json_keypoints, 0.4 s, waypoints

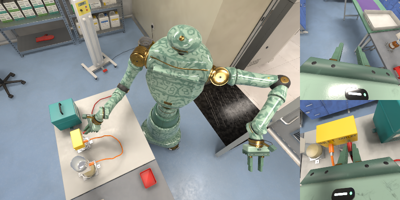R 496 -471 128, 49 -54 -69, -74 -67 -1, 14. L 461 522 306, 78 26 -57, 31 -95 0, 40. Base. Camera 774 18 1162, -53 -13 -84, -29 96 4
{"right": {"points": [437.6, -406.9, 210.6, 509.0, -459.9, 128.2, 483.7, -482.7, 128.0]}, "left": {"points": [367.4, 490.9, 373.8, 470.7, 492.8, 305.6, 451.9, 550.3, 305.7]}, "base": [0.0, 0.0, 0.000]}

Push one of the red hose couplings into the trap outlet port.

{"right": {"points": [447.1, -417.6, 208.1, 514.7, -477.5, 128.4, 499.8, -490.8, 128.3]}, "left": {"points": [368.9, 488.6, 374.8, 471.9, 491.1, 306.4, 453.0, 548.6, 306.8]}, "base": [0.4, -0.1, 0.000]}
